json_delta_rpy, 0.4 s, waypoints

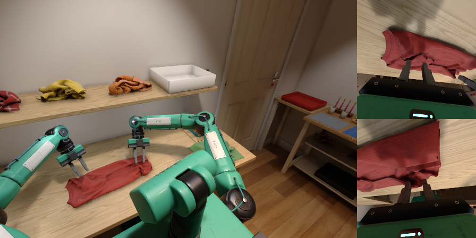R 573 -94 60, -56 21 -80, -22 -97 -10, 29. L 627 176 74, -42 -27 -87, 28 -95 16, 28. Base. Camera -118 170 757, 70 -51 -51, -56 -83 7

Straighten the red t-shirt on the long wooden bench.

{"right": {"position": {"x": -5.8, "y": -13.4, "z": 11.5}, "rotation": {"roll": 3.2, "pitch": -17.0, "yaw": -6.9}}, "left": {"position": {"x": -13.7, "y": 30.3, "z": 7.0}, "rotation": {"roll": -4.4, "pitch": -17.0, "yaw": -2.6}, "grip": 0.28}, "base": {"forward": 0.0, "left": 0.2, "turn_left": 0.0}}
